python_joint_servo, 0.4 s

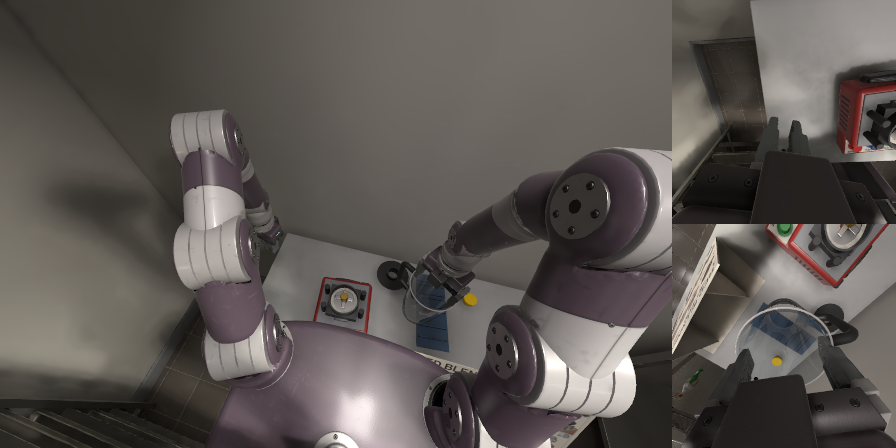R joints -9 21 -4 142 -2 21 -131, 323 -149 349, 0 -1 -100, 62 79 -1, 89. L joints 26 33 18 112 -1 16 -39, 368 340 251, 0 0 -100, -24 -97 0, 17. Torso joints 898. Base. Camera 13 21 965, 57 16 -81, 28 -96 0
right.servo_j([-0.158, 0.360, -0.076, 2.486, -0.033, 0.371, -2.286])
right.gripper.move(0.089)
left.servo_j([0.456, 0.582, 0.315, 1.962, -0.012, 0.283, -0.687])
left.gripper.move(0.017)
torso.move(0.898)
base.move(0.000, 0.000, 0.000)

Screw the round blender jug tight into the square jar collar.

right.servo_j([-0.504, 0.311, -0.128, 2.400, -0.005, 0.558, -2.268])
right.gripper.move(0.093)
left.servo_j([0.456, 0.575, 0.312, 1.965, -0.009, 0.291, -0.691])
torso.move(0.895)
